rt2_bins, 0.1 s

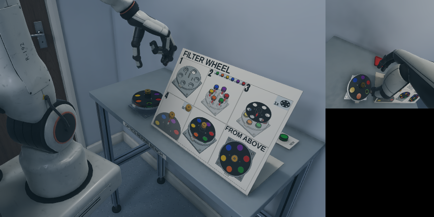R 533 25 1066, 0 0 -100, 81 -58 0, 75, tips 22 17 177, 33 114 178, 9 113 178, -14 57 94, -30 55 85. Base. Camera -191 -490 1408, 71 46 -53, 55 -84 0

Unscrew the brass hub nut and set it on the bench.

0 127 132 117 128 128 112 150 128 130 128 128 125 128 128 125 128 128 128 128 128 128 128 128 128 128
